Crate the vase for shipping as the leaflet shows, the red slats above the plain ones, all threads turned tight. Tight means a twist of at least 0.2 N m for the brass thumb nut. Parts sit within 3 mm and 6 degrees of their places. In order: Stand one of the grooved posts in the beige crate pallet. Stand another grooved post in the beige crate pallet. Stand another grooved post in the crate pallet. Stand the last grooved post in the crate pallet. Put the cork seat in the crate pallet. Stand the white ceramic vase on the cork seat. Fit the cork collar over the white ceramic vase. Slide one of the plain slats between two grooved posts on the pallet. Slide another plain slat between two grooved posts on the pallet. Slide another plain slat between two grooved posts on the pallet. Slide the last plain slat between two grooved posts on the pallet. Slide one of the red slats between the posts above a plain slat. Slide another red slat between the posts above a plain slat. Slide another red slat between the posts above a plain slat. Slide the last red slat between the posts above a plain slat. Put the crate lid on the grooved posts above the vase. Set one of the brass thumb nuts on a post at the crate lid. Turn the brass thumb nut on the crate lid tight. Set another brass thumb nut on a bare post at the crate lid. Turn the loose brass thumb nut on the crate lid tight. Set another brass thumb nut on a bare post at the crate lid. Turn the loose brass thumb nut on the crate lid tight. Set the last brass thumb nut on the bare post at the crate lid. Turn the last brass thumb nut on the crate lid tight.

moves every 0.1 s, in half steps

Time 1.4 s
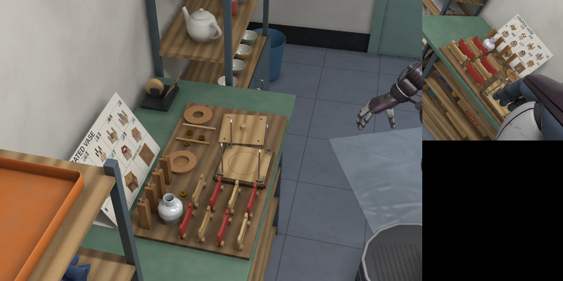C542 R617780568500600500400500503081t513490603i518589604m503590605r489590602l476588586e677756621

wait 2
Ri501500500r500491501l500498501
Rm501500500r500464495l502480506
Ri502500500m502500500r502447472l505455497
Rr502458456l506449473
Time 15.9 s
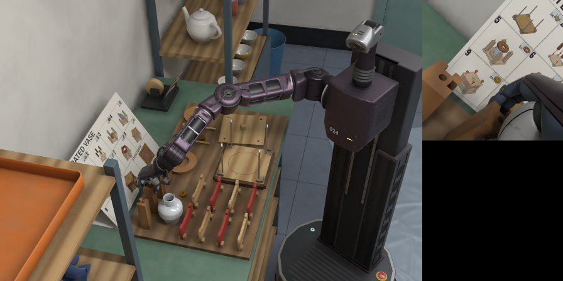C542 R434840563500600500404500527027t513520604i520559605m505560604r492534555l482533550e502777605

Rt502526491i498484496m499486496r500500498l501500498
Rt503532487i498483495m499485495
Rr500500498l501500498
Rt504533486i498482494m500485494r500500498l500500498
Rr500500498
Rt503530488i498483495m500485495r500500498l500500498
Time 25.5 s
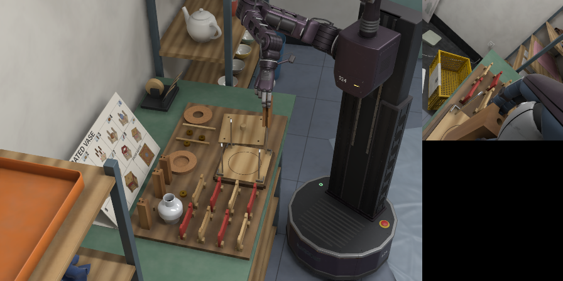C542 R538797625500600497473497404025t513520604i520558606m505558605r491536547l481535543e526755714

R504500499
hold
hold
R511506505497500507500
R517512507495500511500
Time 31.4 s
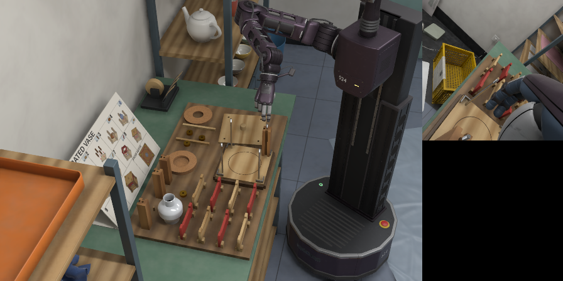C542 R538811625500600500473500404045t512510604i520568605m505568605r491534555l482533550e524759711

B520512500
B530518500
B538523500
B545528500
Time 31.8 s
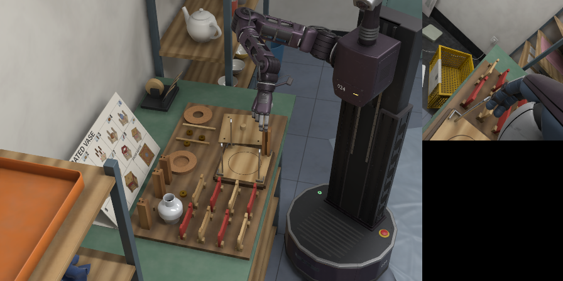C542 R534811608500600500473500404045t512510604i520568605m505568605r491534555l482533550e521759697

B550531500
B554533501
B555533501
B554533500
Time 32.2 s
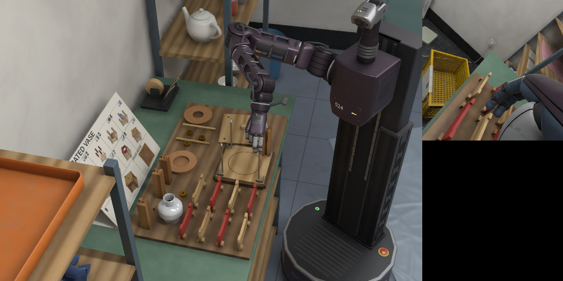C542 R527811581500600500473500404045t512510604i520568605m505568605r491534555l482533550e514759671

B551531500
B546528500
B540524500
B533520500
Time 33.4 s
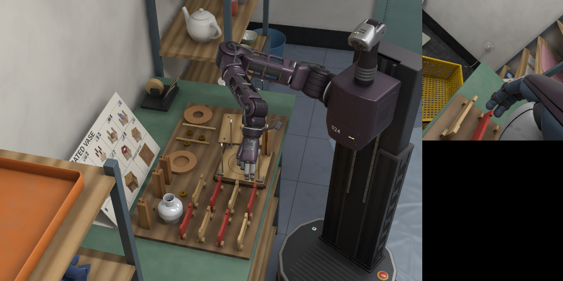C542 R520811553500600500473500404045t512510604i520568605m505568605r491534555l482533550e506759640

hold
hold
hold
hold
R482502505
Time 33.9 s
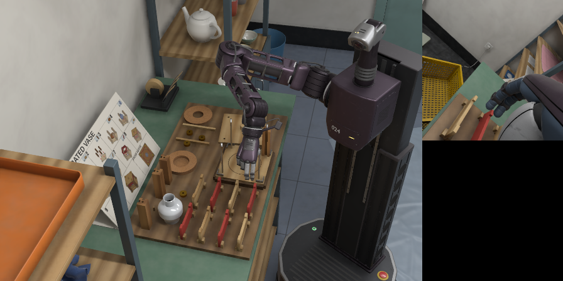C542 R520811553500600500473500404045t512510604i520568605m505568605r491534555l482533550e506759640

R459506514
R431512524
R411516530
R397518534
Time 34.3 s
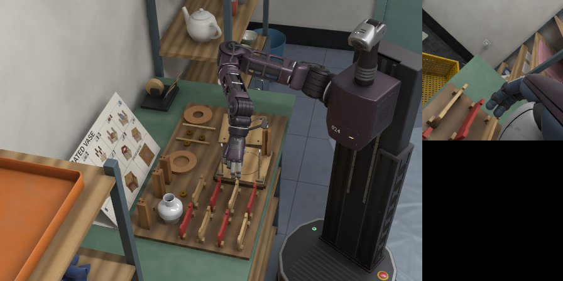C542 R507813558500600500473500404045t512510604i520568605m505568605r491534555l482533550e506763647

R388520535
R386520536e505516521
R384520537
R384518537
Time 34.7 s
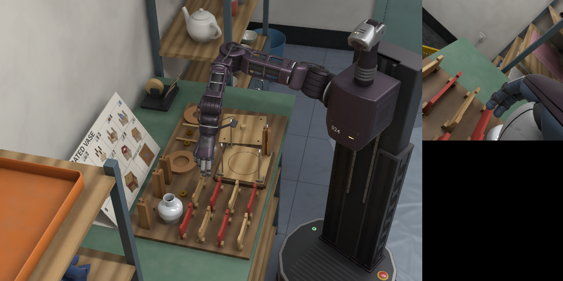C542 R482818566501600500473500404045t512510604i520568605m505568605r491534555l482533550e507767651

R387518538
R386520536
R388520535
R392518534
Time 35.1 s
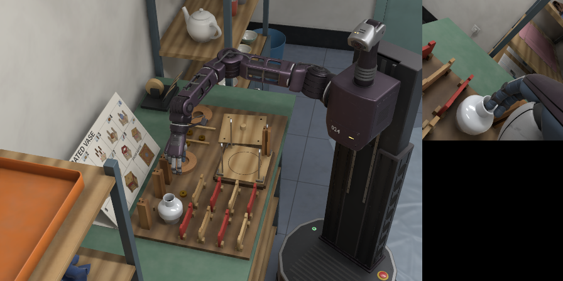C542 R458822574501600500473500404045t512510604i520568605m505568605r491534555l482533550e505771647

R398518532
R421516526e485516437
R447516518
R474518508
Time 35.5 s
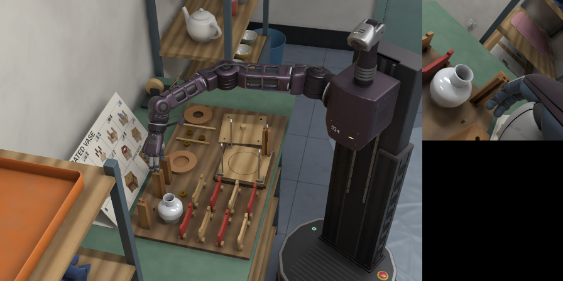C542 R441826579501600500473500404045t512510604i520568605m505568605r491534555l482533550e502775635

R492522503
R500514500
hold
R504498499
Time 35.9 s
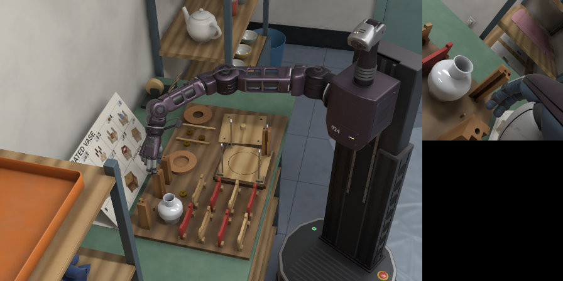C542 R439829580500600500473500404045t512510604i520568605m505568605r491534555l482533550e502777633

hold
hold
R503512498
R503526498
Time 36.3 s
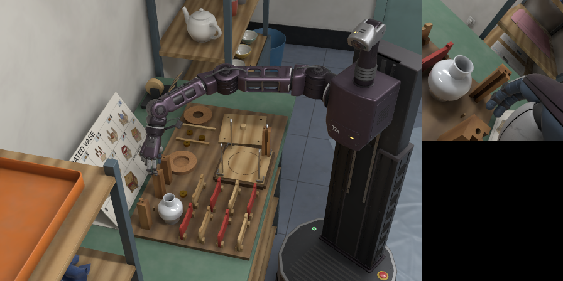C542 R440830580500600500473500404045t512510604i520568605m505568605r491534555l482533550e502778633

R503534498
R504534499
R504530499
R503522500
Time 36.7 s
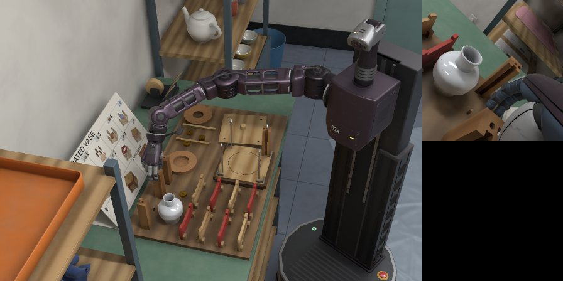C542 R440837580500600500473500404045t512510604i520568605m505568605r491534555l482533550e502781632

R503512500
R503504500
hold
Rt500505500i500495500m500495500
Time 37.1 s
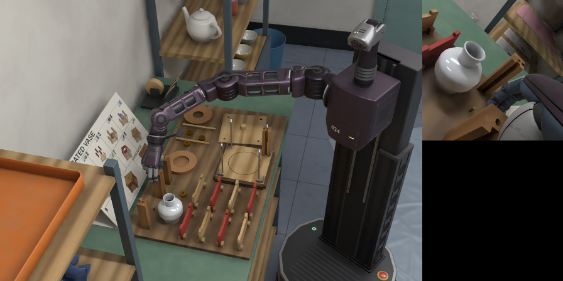C542 R439839580500600500473500404045t512510604i520568605m505568605r491534555l482533550e502783631

hold
Rt500505500i500495500m500495500
Rt500504500i500496500m500495500
Rt500504500i500496500m500495500
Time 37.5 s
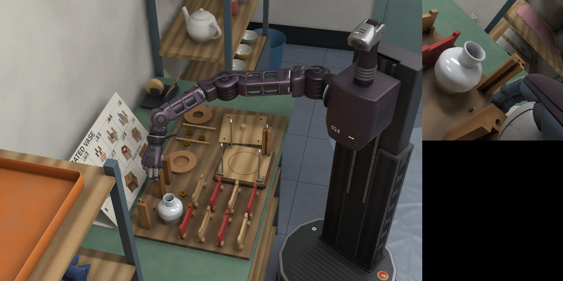C542 R439839580500600500473500404033t512516605i520562605m505562605r491534555l482533550e502783631

Rt500504500i500496500m500495500
Rt500504500i500496500m500495500
Rt500505500i500496501m500495500
Rt500499500i500496501m500500499
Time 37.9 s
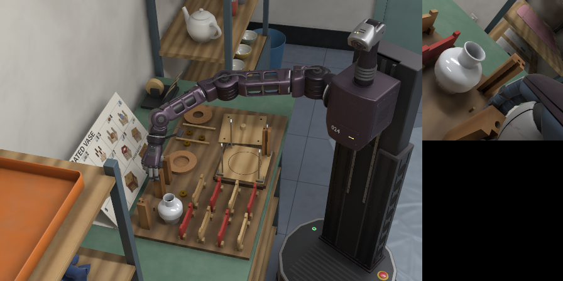C542 R439839580500600500473500404025t513519605i520558605m506557606r491534555l482533550e502783631

Rt500499500i500495500
Rt500505499i499498499m500497499
Rt501512498i499498499m500495499r500500499l500500499
Rt501515497i499496499m500494499r500500497l501500498
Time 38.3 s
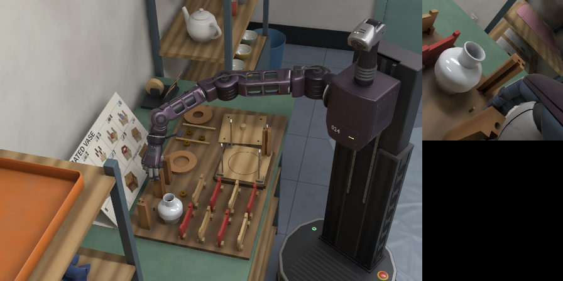C542 R439839580500600500473500404024t512520605i520556605m506556605r491534555l482533550e502783631

Rt501512497i499495498
Ri499494498m499494498r500500498l501501498
Rr500500498l501500498
Rr500500498l500500498
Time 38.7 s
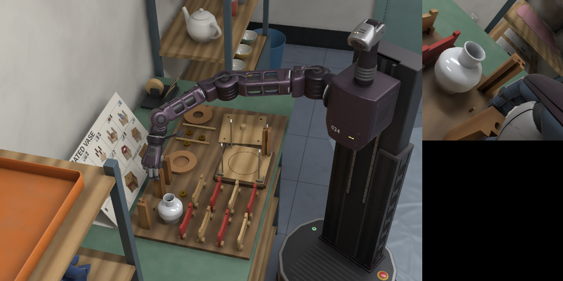C542 R439839580500600500473500404019t513523604i520555605m505555605r491534552l483533547e502783631

hold
Ri500495499r500500498l500500498
hold
R506496501r500501498l500501498
hold
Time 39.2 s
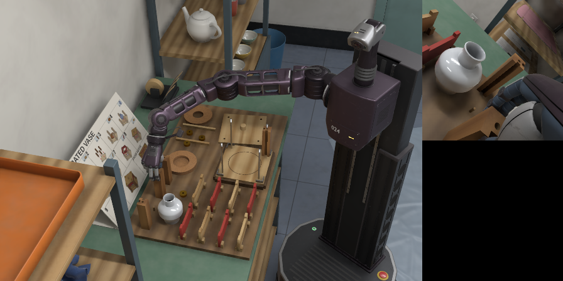C542 R440839580500600500473500404019t513523604i520555605m505555605r492534549l482533544e502783631

hold
Rr500501499l500501499
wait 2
R504480499
R504462499t500510498r500501499
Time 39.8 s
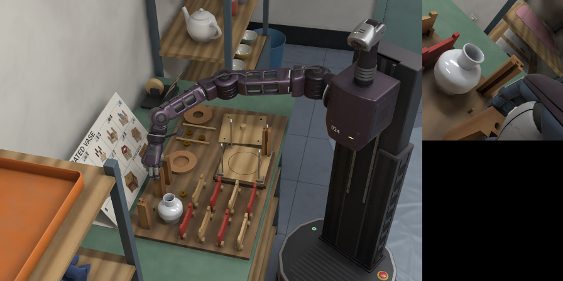C542 R440837580500600500473500404019t513523604i520555605m505555605r492535548l482535543e502782632

R504440499
R503422500
R504404499e500452503
R504394499e502448499
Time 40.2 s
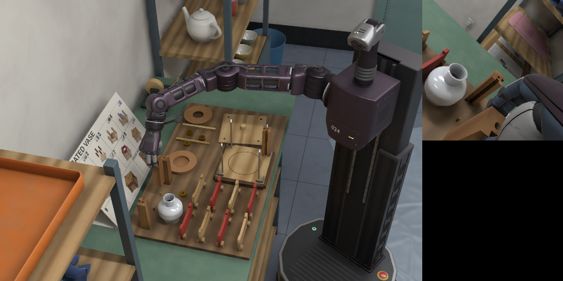C542 R440820580500600500473500404019t513523604i520555605m505555605r492536547l482535543e502775634

R504394499e503452493
R504406499e500460486
R504428499
R503452500
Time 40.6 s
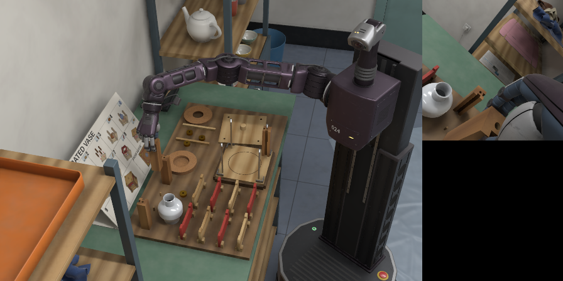C542 R440803580500600500473500404019t513523604i520555605m505555605r492536547l482535543e503766632

R503476500
hold
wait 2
R504498499
hold
